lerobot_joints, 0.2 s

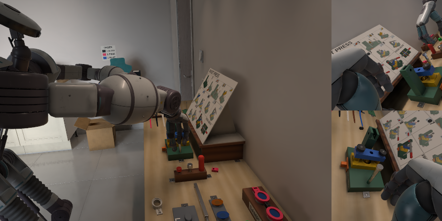R joints 125 55 -112 102 102 -40 -15, 738 -206 137, -1 -1 -100, 58 81 -1, 44, tips 21 26 153, 34 90 154, 9 91 154. L joints 76 74 -62 122 72 -21 6, 673 217 177, 36 -34 -87, -63 59 -50, 32, tips 22 -31 153, 33 -84 155, 9 -84 154. Torso joints 471. Base. Camera 623 -1093 580, 8 95 -31, 99 -10 -6
{"right_j1.pos": 124.5, "right_j2.pos": 55.3, "right_j3.pos": -112.1, "right_j4.pos": 101.6, "right_j5.pos": 102.2, "right_j6.pos": -40.2, "right_j7.pos": -14.6, "right_grip.pos": 37, "right_thumb_x.pos": 21.5, "right_thumb_y.pos": 26.2, "right_thumb_z.pos": 152.7, "right_index_x.pos": 33.7, "right_index_y.pos": 90.2, "right_index_z.pos": 154.1, "right_middle_x.pos": 8.8, "right_middle_y.pos": 90.5, "right_middle_z.pos": 154.2, "left_j1.pos": 75.8, "left_j2.pos": 74.4, "left_j3.pos": -62.1, "left_j4.pos": 121.7, "left_j5.pos": 72.0, "left_j6.pos": -20.8, "left_j7.pos": 5.6, "left_grip.pos": 27, "left_thumb_x.pos": 21.6, "left_thumb_y.pos": -31.5, "left_thumb_z.pos": 152.9, "left_index_x.pos": 33.3, "left_index_y.pos": -84.2, "left_index_z.pos": 154.6, "left_middle_x.pos": 8.9, "left_middle_y.pos": -84.0, "left_middle_z.pos": 154.3, "t1.pos": 471.5, "forward.pos": 0.0, "left.pos": 0.0, "turn_left.pos": 0.0}

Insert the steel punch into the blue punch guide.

{"right_j1.pos": 114.6, "right_j2.pos": 54.9, "right_j3.pos": -99.7, "right_j4.pos": 93.4, "right_j5.pos": 112.3, "right_j6.pos": -50.7, "right_j7.pos": -39.3, "right_grip.pos": 37, "right_thumb_x.pos": 21.6, "right_thumb_y.pos": 26.0, "right_thumb_z.pos": 152.7, "right_index_x.pos": 33.6, "right_index_y.pos": 90.2, "right_index_z.pos": 154.1, "right_middle_x.pos": 8.7, "right_middle_y.pos": 90.7, "right_middle_z.pos": 154.2, "left_j1.pos": 75.7, "left_j2.pos": 74.4, "left_j3.pos": -62.2, "left_j4.pos": 121.6, "left_j5.pos": 72.2, "left_j6.pos": -20.6, "left_j7.pos": 5.4, "left_grip.pos": 28, "left_thumb_x.pos": 21.7, "left_thumb_y.pos": -31.1, "left_thumb_z.pos": 153.0, "left_index_x.pos": 33.8, "left_index_y.pos": -84.4, "left_index_z.pos": 154.7, "left_middle_x.pos": 8.9, "left_middle_y.pos": -84.2, "left_middle_z.pos": 154.3, "t1.pos": 472.6, "forward.pos": 0.0, "left.pos": 0.0, "turn_left.pos": 0.0}
